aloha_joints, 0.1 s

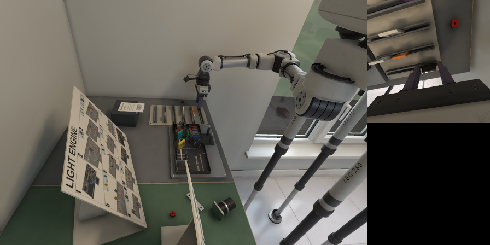R joints 107 92 -98 104 90 -82 -3, 522 -409 848, 0 0 -100, -1 -100 0, 44. Torso joints 634. Base. Camera 751 476 1389, -14 -79 -60, -99 10 10
[1.869, 1.602, -1.706, 1.818, 1.567, -1.432, -0.047, 0.40, 0.634, 0.000, 0.000, 0.000]

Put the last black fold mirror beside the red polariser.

[1.869, 1.602, -1.706, 1.818, 1.567, -1.432, -0.047, 0.04, 0.634, 0.000, 0.000, 0.000]
